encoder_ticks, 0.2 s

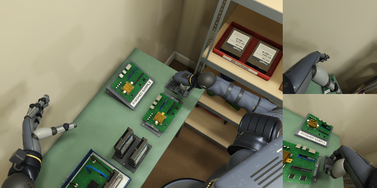R joints -28 38 21 114 34 -56 23, 387 -454 81, 5 8 -100, 94 -34 2, 10, tips 15 29 125, 15 64 126, 6 43 74, -10 41 66, -22 40 59. L joints 67 30 -38 92 -89 56 -121, 592 9 541, -22 -92 -31, -97 24 0, 96, tips 15 12 123, 21 -106 124, 4 -106 125, -13 -107 122, -28 -104 102. Torso joints 801. Camera 251 147 1251, 21 -38 -90, -88 -48 0
1724,2477,2292,3349,2430,1410,2313,10,15,29,125,15,64,126,6,43,74,-10,41,66,-22,40,59,2812,2388,1617,3095,1031,2690,676,96,15,12,123,21,-106,124,4,-106,125,-13,-107,122,-28,-104,102,801

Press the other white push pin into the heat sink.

1716,2500,2337,3277,2477,1445,2287,10,15,28,125,15,64,126,6,43,74,-10,41,66,-21,40,59,2811,2388,1617,3095,1031,2690,676,96,15,12,123,21,-106,124,4,-106,125,-13,-107,122,-28,-104,102,802
